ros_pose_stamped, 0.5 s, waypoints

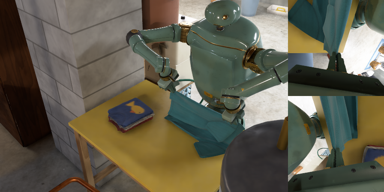R 370 -77 177, -42 -3 -91, 91 6 -42, 3. L 344 304 177, -43 -3 -90, -90 -6 43, 4. Base. Camera 1352 867 1098, -52 -63 -58, -76 65 -3
right_pose: {position: {x: 0.3701, y: -0.0767, z: 0.1773}, orientation: {x: -0.668, y: -0.712, z: 0.157, w: 0.146}}
right_gripper: {position: 0.0033}
left_pose: {position: {x: 0.3444, y: 0.3036, z: 0.1767}, orientation: {x: 0.712, y: -0.667, z: -0.149, w: 0.163}}
left_gripper: {position: 0.0042}
base: {forward: 0.0000, left: 0.0000, turn_left: 0.000}

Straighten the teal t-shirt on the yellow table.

right_pose: {position: {x: 0.4573, y: -0.0722, z: 0.0659}, orientation: {x: -0.678, y: -0.693, z: 0.184, w: 0.162}}
right_gripper: {position: 0.0000}
left_pose: {position: {x: 0.4566, y: 0.3110, z: 0.0643}, orientation: {x: 0.695, y: -0.676, z: -0.163, w: 0.182}}
left_gripper: {position: 0.0039}
